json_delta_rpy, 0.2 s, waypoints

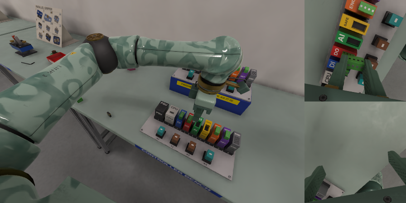R 452 -469 251, 0 0 -100, -70 -71 0, 110. L 461 -17 137, -2 1 -100, -100 1 2, 27. Base. Head 22 47. Camera 157 29 482, 64 26 -73, 37 -93 0

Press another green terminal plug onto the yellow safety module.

{"right": {"position": {"x": -0.1, "y": 0.2, "z": 0.1}}, "left": {"position": {"x": 2.1, "y": -44.8, "z": -14.5}, "rotation": {"roll": -0.2, "pitch": -0.6, "yaw": -6.5}, "grip": 0.00}, "base": {"forward": -0.2, "left": -0.1, "turn_left": 0.1}, "head": {"pan": -0.6, "tilt": 0.2}}
